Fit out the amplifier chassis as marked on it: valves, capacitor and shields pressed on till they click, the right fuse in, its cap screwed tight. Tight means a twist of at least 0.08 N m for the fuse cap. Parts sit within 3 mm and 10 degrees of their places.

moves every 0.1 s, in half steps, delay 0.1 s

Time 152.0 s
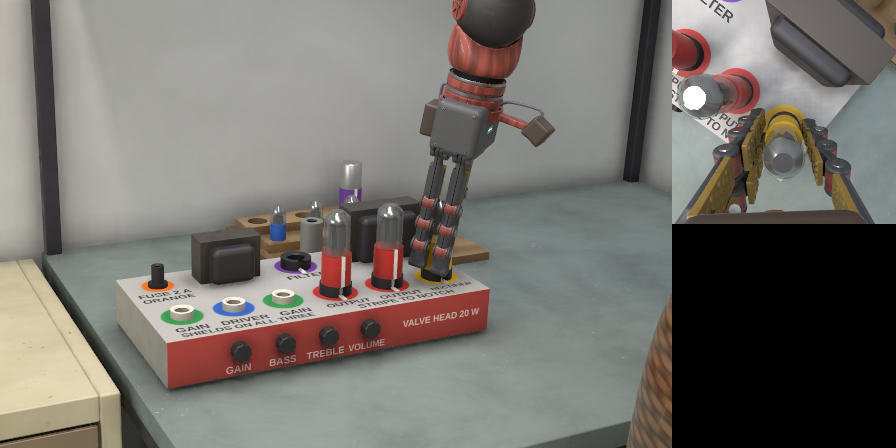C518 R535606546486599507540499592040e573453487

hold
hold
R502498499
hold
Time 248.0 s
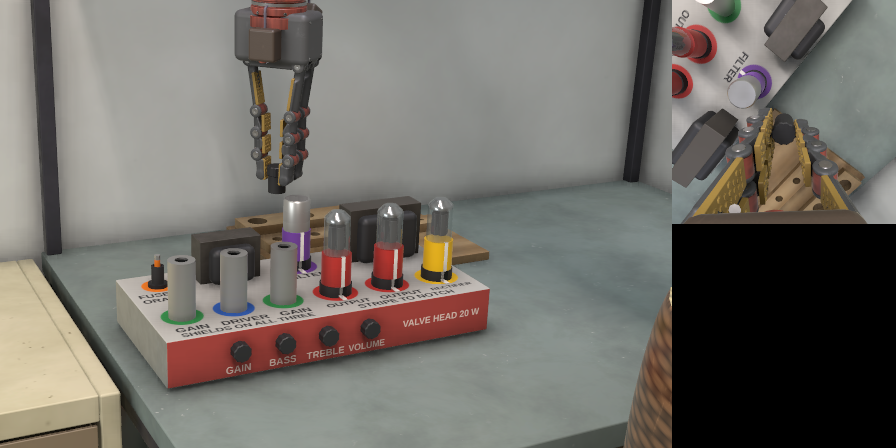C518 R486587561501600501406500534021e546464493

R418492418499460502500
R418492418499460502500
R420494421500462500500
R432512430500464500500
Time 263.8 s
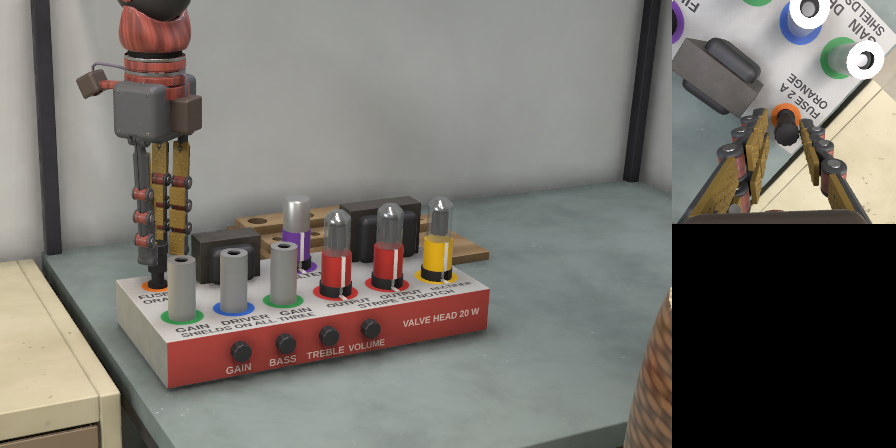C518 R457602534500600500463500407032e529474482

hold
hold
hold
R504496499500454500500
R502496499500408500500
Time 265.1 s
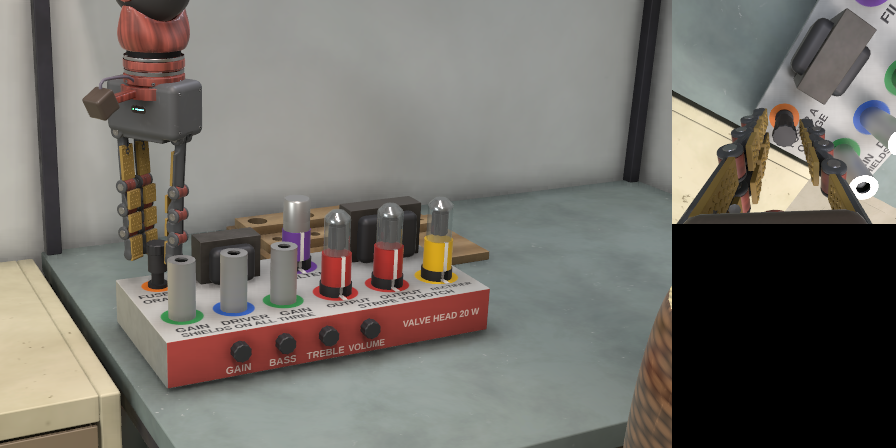C518 R457601533500600500591500459032e529474482

R502496499499380502500
R502496499499382502500
R502496499499382502500
R502496499499382502500
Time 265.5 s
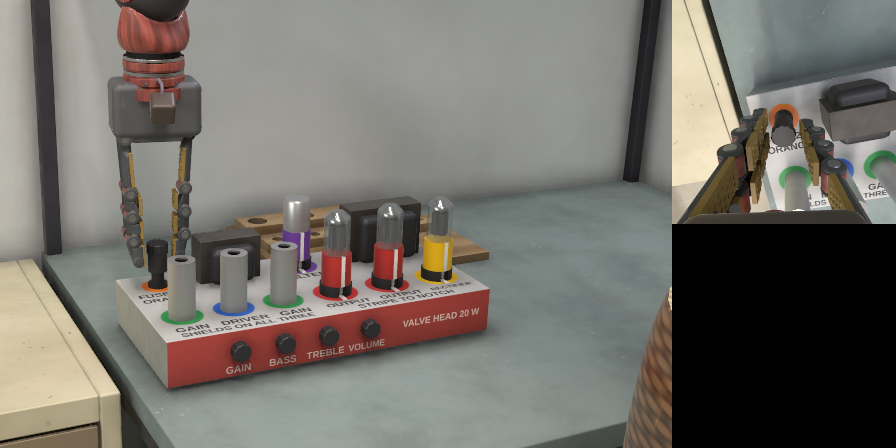C518 R457602533500600499592500539032e528474482

R504496499499380502500
R504496501501380502500
R502496501502380501500
R502496499500382500500
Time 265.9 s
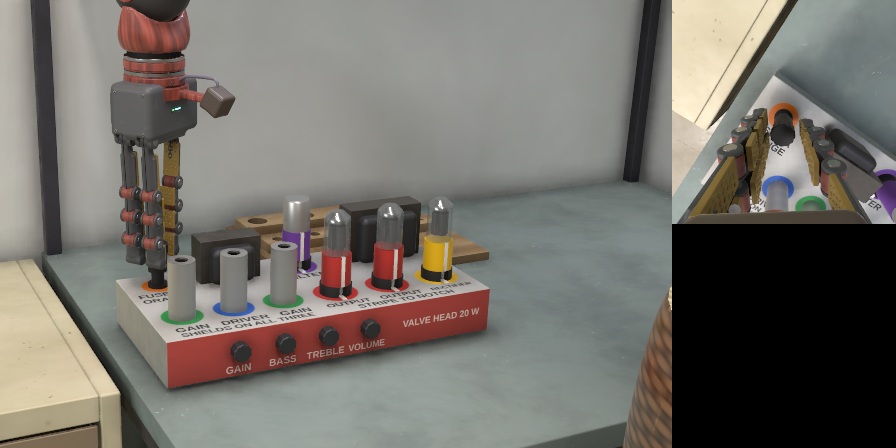C518 R457602533500600499534501594032e529474482

R502496499500380500500
R502496499499380502500
R502496499499380502500
R502494499499382502500
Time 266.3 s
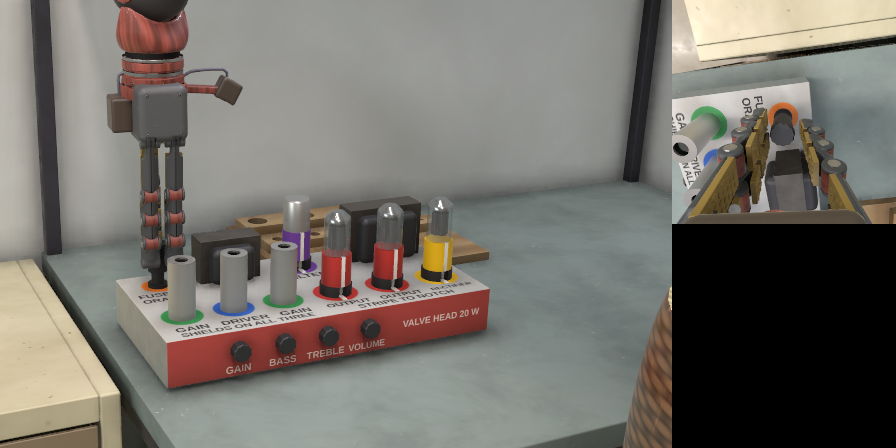C518 R457602533500600500454500589032e528475482

R502494499499382502500
R502496499499382502500
R504496499499380502500
R504496499499380502500
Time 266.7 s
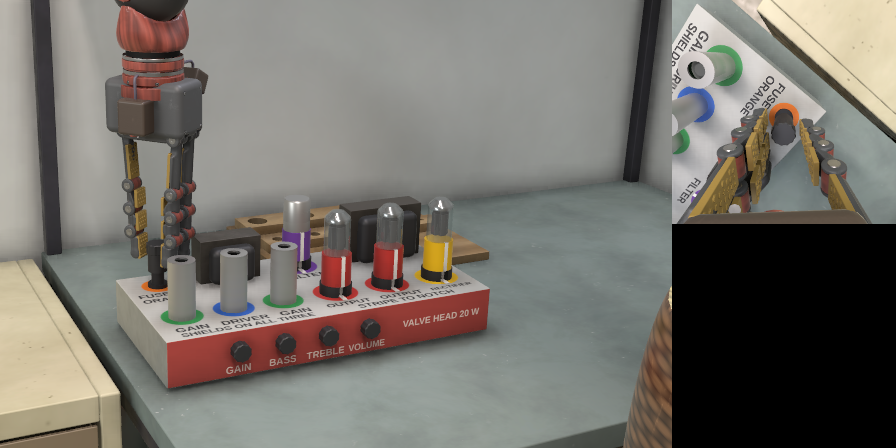C518 R457601533500600499404500527032e528475482

R502496499501380502500
R502496499501388502485
R502496499500422500500
R504494499500462500500
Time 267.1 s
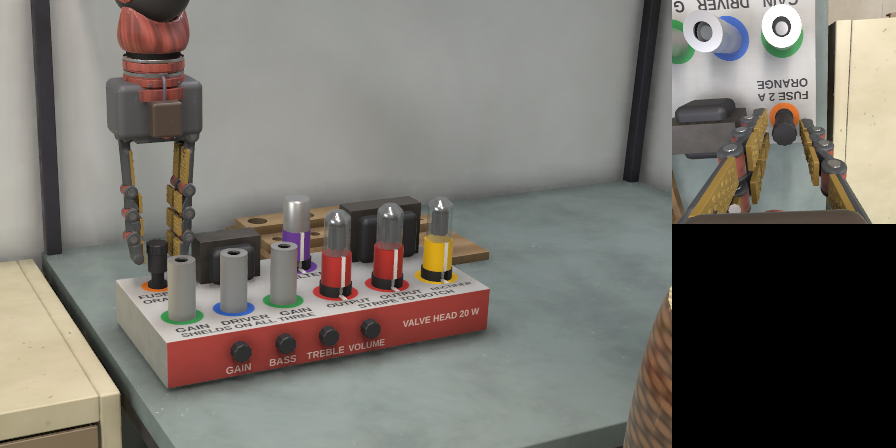C518 R457602533500600500414500449032e529474481

R502496499500488500500
hold
hold
hold
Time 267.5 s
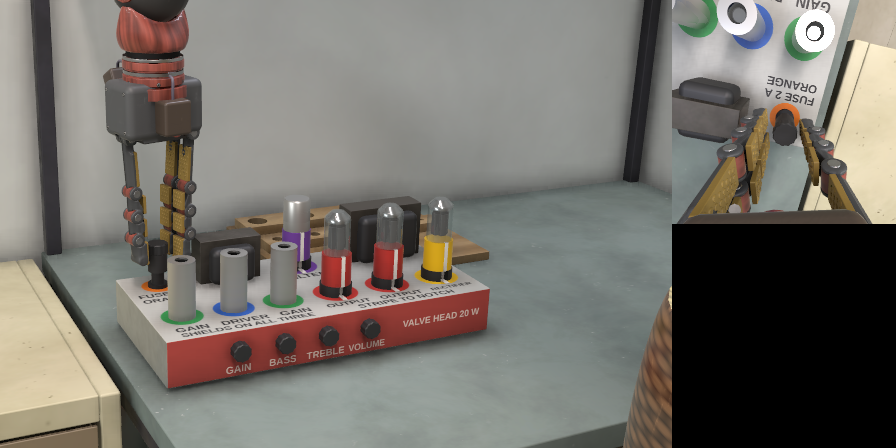C518 R457602533500600500424500435032e528475482

hold
hold
hold
hold
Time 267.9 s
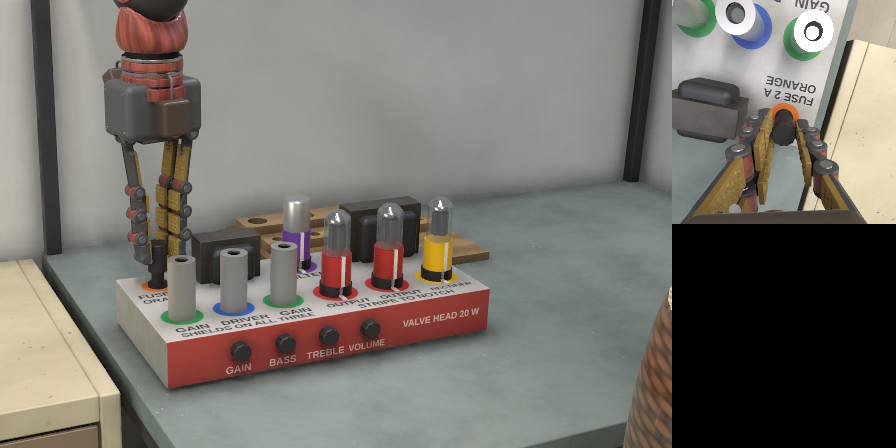C518 R457602533500600500424500435022e528475481

hold
hold
R504496501500546500500
R504496501500592500500
R504496501500618500500
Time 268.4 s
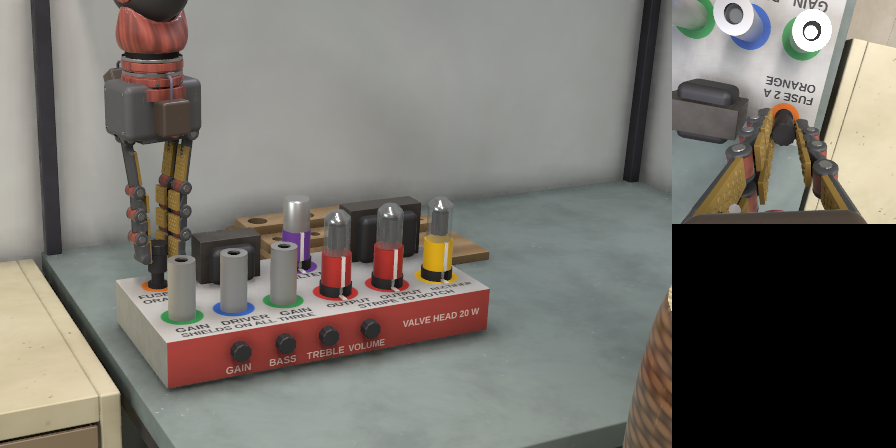C518 R457602533500600500419500442021e528475482

R504496499501618498500
R504496499501620498500
R504494499501620498500
R504494501501620498500
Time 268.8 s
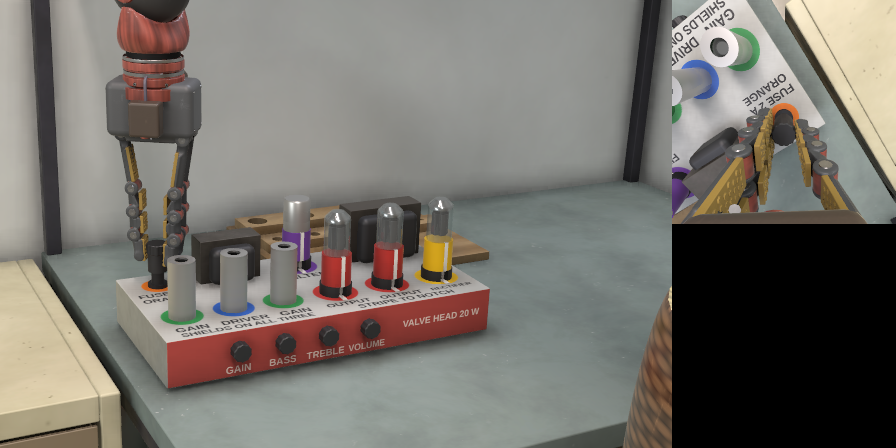C518 R457602533500600500402500519021e529474482

R504494501501618498500
R502494501501618498500
R502494501499620498500
R502494501499620498500
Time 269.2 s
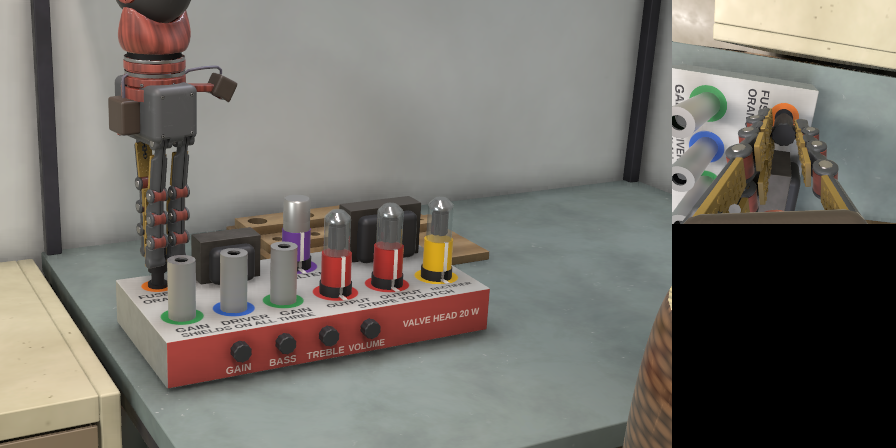C518 R457602533500600500447500585021e529474481

R502494501500620500500
R502494501500620500500
R502494501500620500500
R502494501501618498500
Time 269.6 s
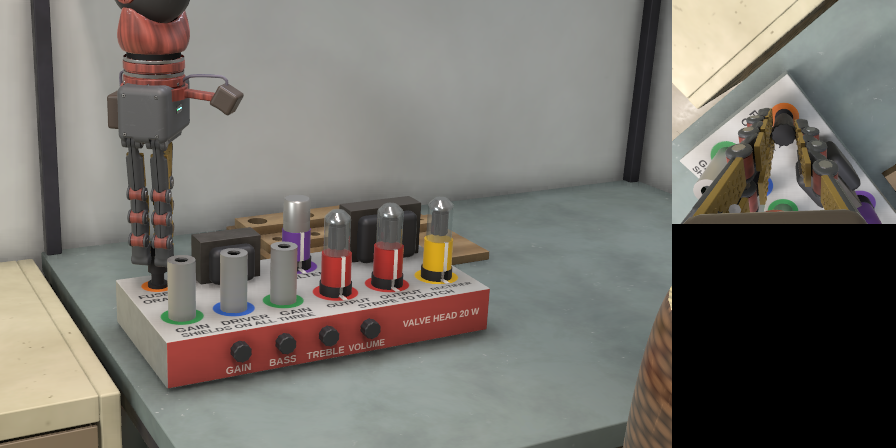C518 R457602533500600500527500596021e529475482

R502494501501618498500
R502494501501620498500
R502494501502620501500
R503494503502620499500
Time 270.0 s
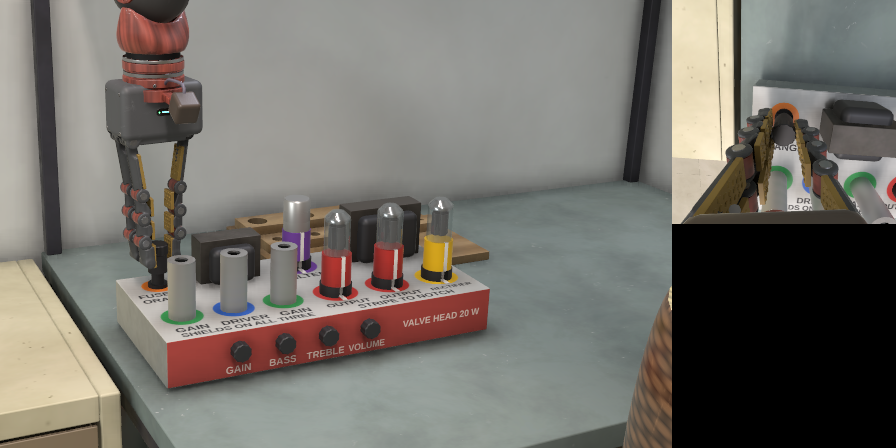C518 R457602533500600499589500546021e528475482

R503494503501618498500
R503494503501618498500
R504492501501620498500
R504492501501620498500
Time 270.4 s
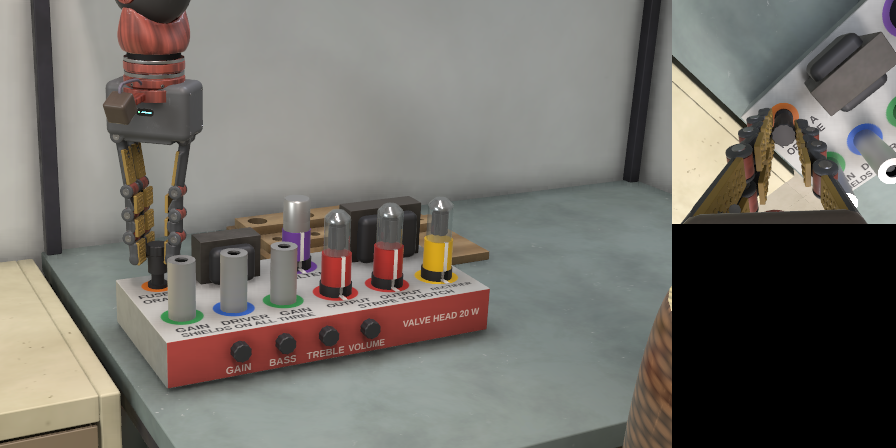C518 R457602533500600499594500467021e529475482

R504492501501620498500
R504492501501620498500
R504492501501620496500
R504492501501618498500
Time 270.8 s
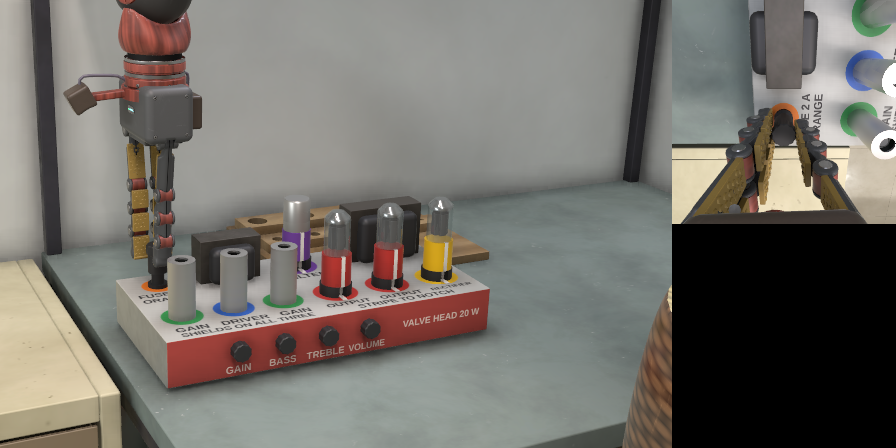C518 R457602533499600500539500408021e529474482

R504492501501612498510
R504492501501578498500
R504492501501540498500
hold
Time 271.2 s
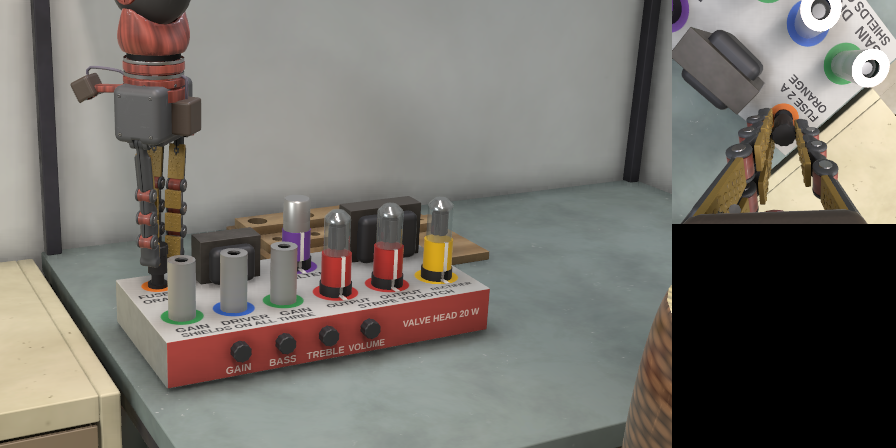C518 R457602533500600500468500405021e529474482

hold
hold
hold
hold
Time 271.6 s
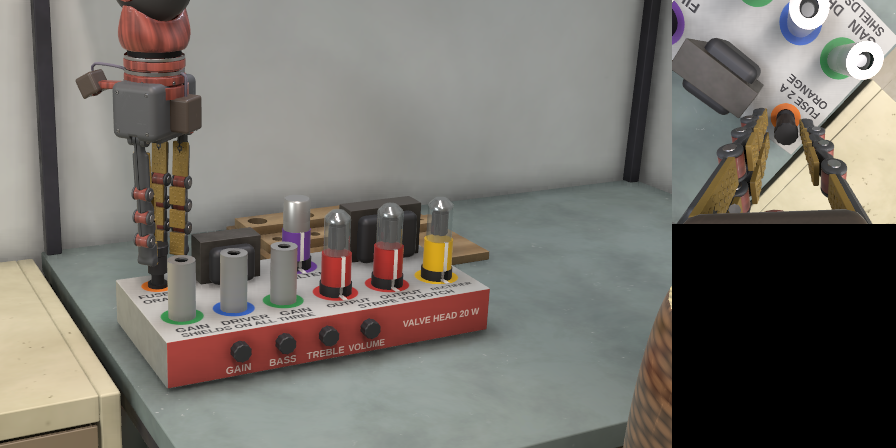C518 R457601533500600500463500407031e529474482

hold
hold
hold
R504496499499460502500
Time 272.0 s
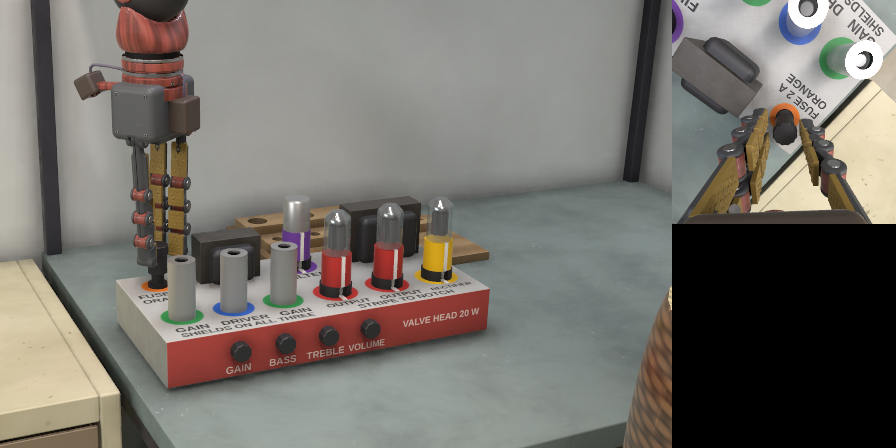C518 R457602533500600500463500407031e528475482

R502496499499420502500
R502496499499398502500
R502496499500396500500
R504496499500394500500
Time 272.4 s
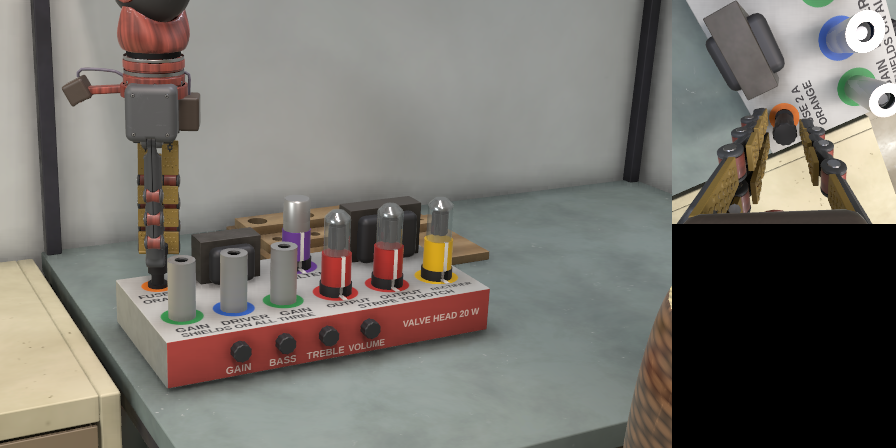C518 R457602533500600500514500401031e529475482

R504496499499394502500
R502494499499396502500
R502496499499396502500
R502496499500394500500
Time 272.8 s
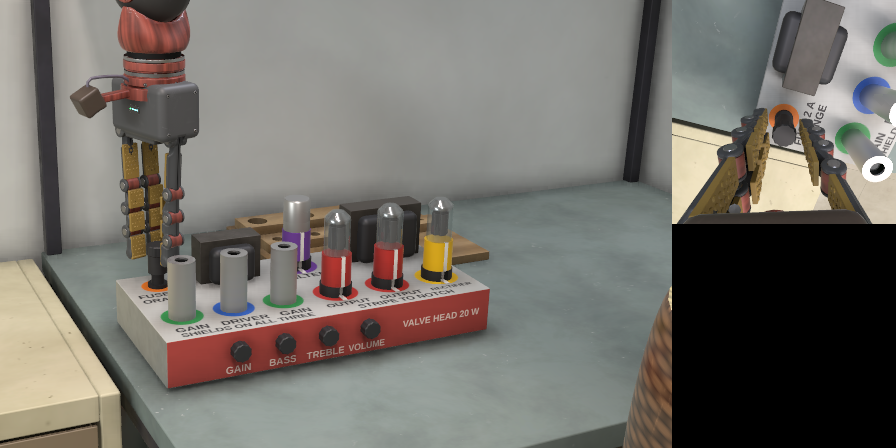C518 R457601533500600500576500436031e529474482

R504496499500394500500
R502494501499396502500
R502496501499396502500
R502496499499396502500
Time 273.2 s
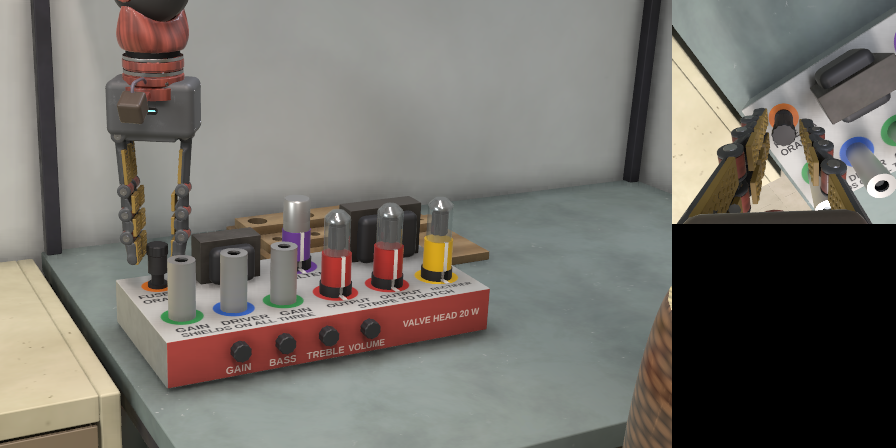C518 R457601533500600499600500503031e529475482

R502496499499400502486
R502496499500430500500
R504496499500464500500
hold
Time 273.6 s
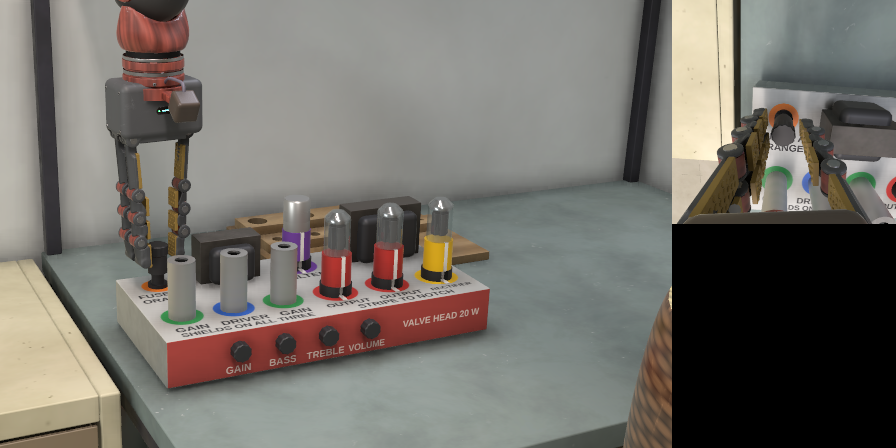C518 R457602533500600499582500557031e528475482

Re492504506
hold
hold
hold
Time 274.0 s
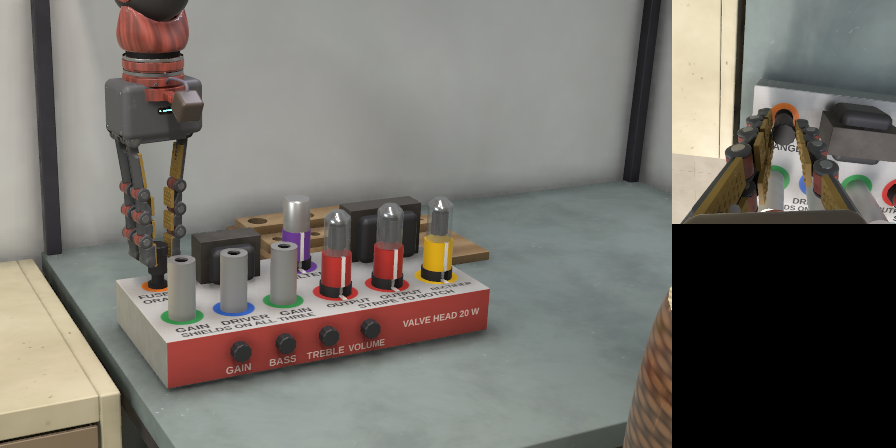C518 R457602533500600499581500559022e528474482

hold
hold
R504496501502540501500
R504496501502580501500
R504496501501602498500
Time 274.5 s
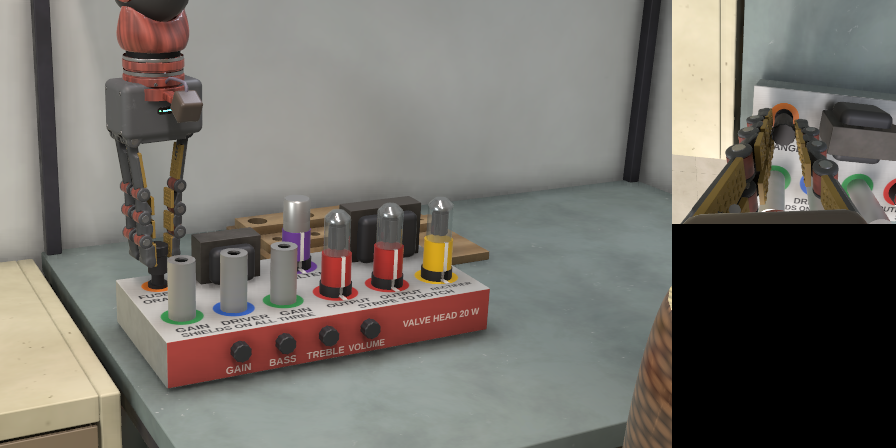C518 R457602533500600499585500552021e528474482

R502496501501604498500
R502496501501606498500
R502496501501606498500
R502496501501606498500
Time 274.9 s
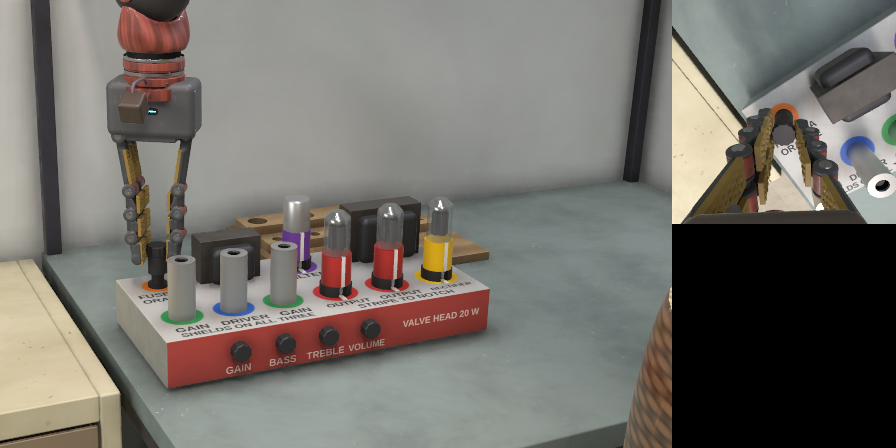C518 R457602533500600499599500484021e528474482

R502496501501606498500
R502496501501606498500
R502496501501604498500
R502496501501596498500
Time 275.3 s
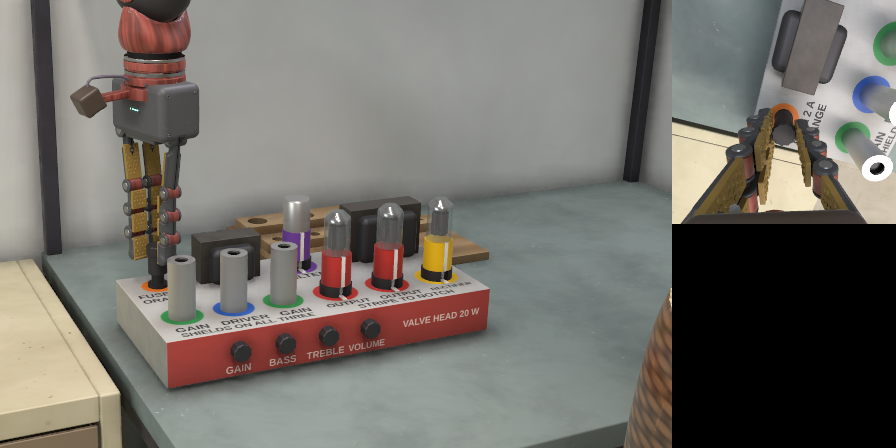C518 R457602533500600499564500423021e528474482

R502494501501582498500
R502494501501564498500
R504494501500546500500
R504494501500528500500
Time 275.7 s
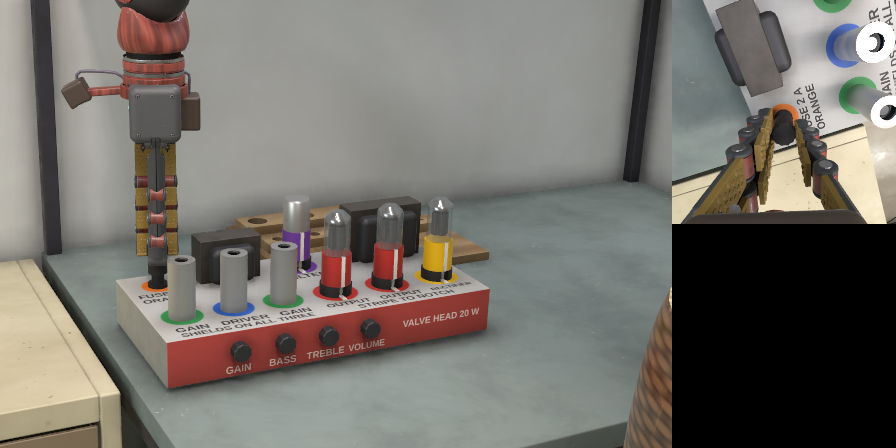C518 R457602533500600500512500401021e528474482

hold
hold
hold
R504496499500502500512
R502498499
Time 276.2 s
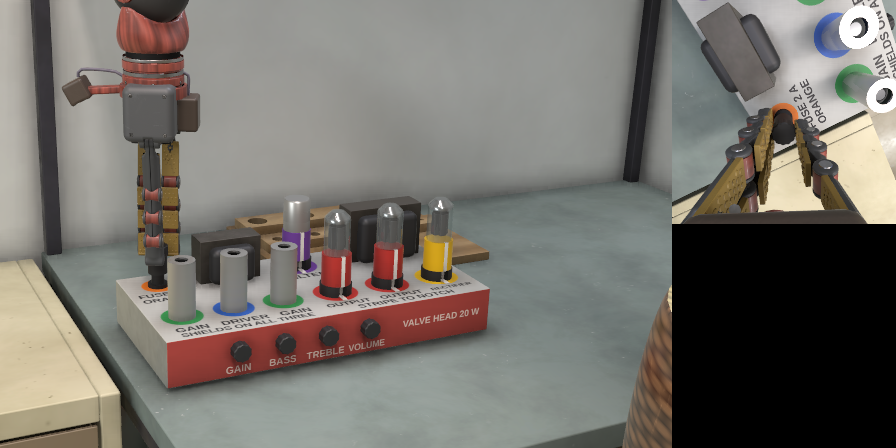C518 R457602533500600499501499400021e528474482

hold
hold
hold
hold
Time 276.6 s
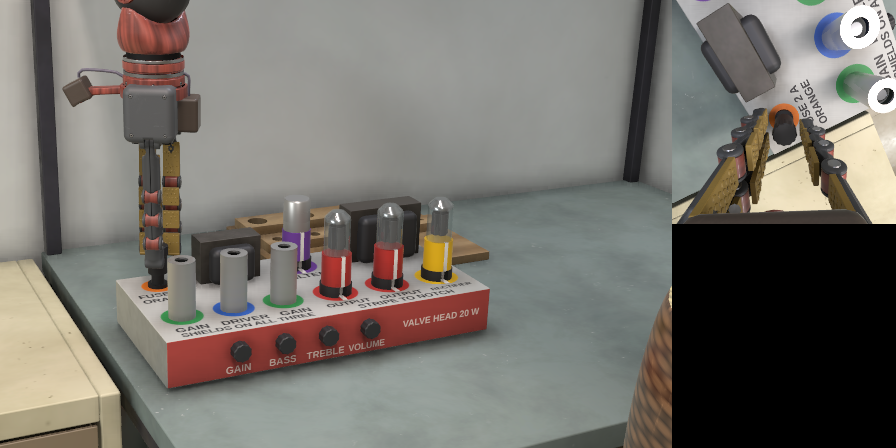C518 R457602533500600499501499400034e528474482

hold
hold
hold
R505468497
R507438496
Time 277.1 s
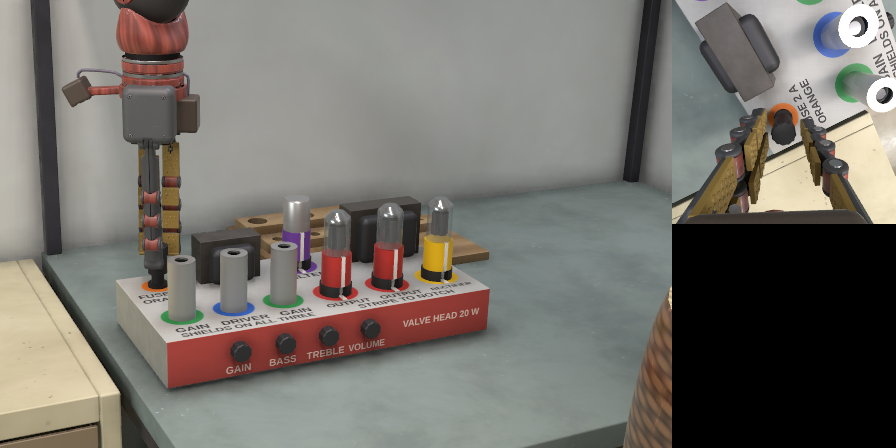C518 R457602533500600499501499400034e528474482

R515406490
R530396479
R548396467
R564408455
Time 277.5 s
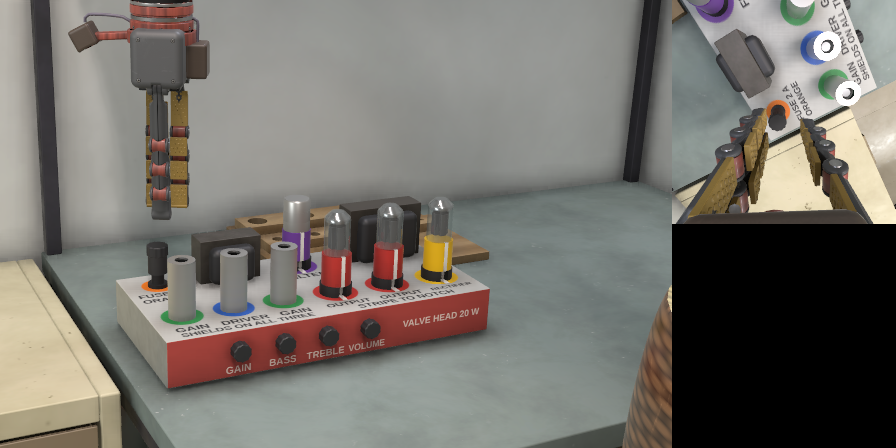C518 R460585530500600500500500400034e534464478

R581430445
R589448439
R588462441
R581470443
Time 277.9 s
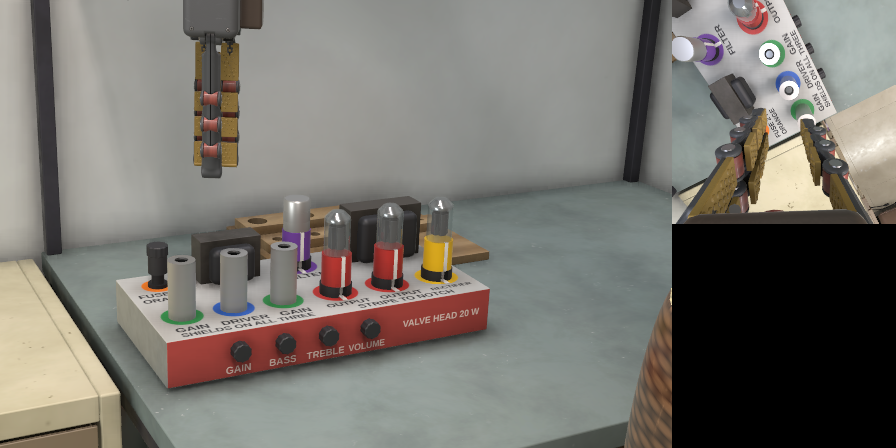C518 R476572519499600500500500400034e547447469

R563478457
R546484469
R524492486
R510496494
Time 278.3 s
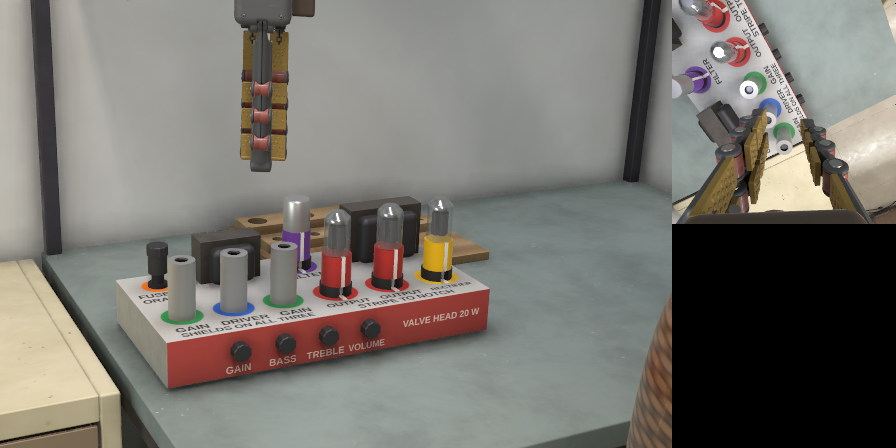C518 R487568511499600500501500400034e557439462

hold
R502496499
hold
hold
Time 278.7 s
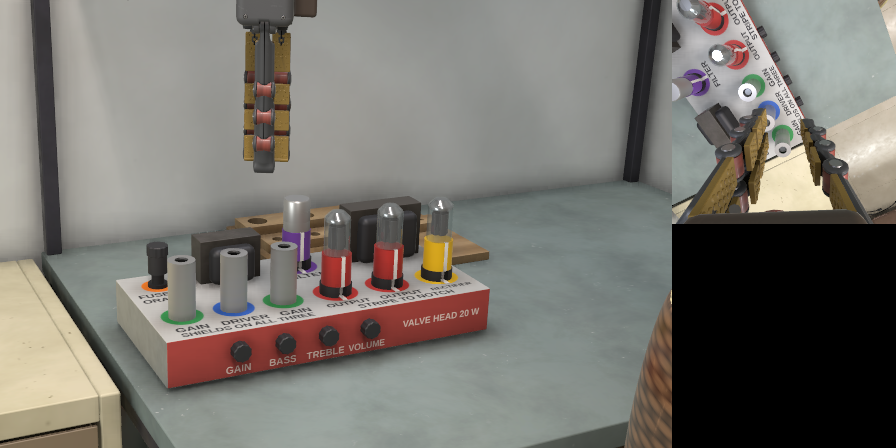C518 R487568511500600499501499400034e557439461

hold
hold
hold
hold
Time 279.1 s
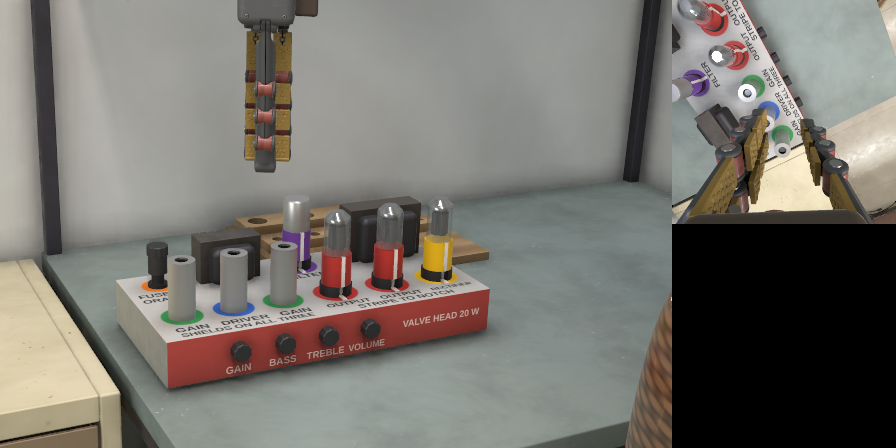C518 R487568511500600499501499400034e557439461

hold
hold
hold
hold
